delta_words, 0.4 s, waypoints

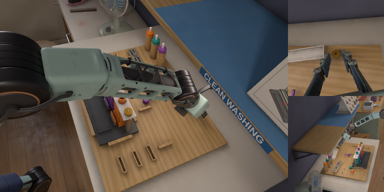R 242 608 436, 44 82 36, 63 0 -77, 36. Base. Camera 671, 6 78 62, 100 -8 0

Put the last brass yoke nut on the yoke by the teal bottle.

R right 10 down 17 away 8 tipaway 0 B500500500
